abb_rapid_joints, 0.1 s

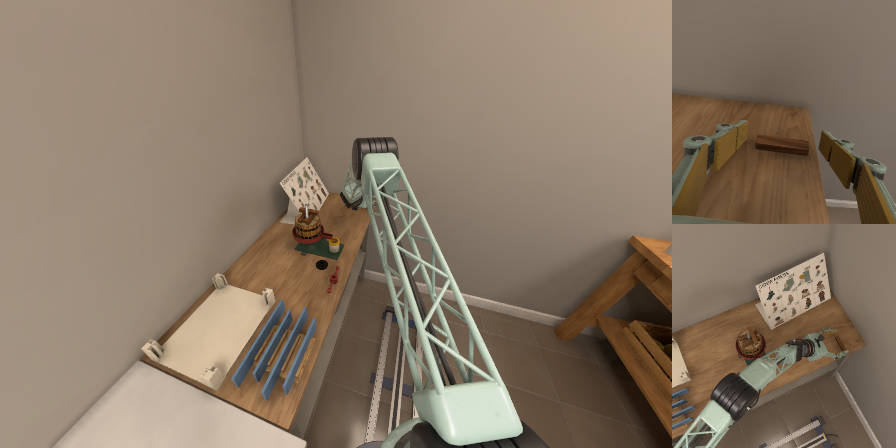R joints 14 69 69 -117 26 -45, 1189 -420 874, 64 -56 -53, -66 -75 0, 120. Torso joints 155. Base. Head -20 36. Camera 61 180 1601, 76 -28 -58, -34 -94 0
MoveAbsJ [13.8,69.2,68.7,-117.1,26.0,-44.6], vmax, fine, tool0;
g_MoveTo 119.7;
Set_torso [155.4];
Set_base [0.0,0.0,0.0];
Set_head [-20.1,35.6];

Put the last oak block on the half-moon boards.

MoveAbsJ [14.1,71.2,66.5,-117.4,25.8,-44.6], vmax, fine, tool0;
Set_base [-0.1,0.0,0.0];
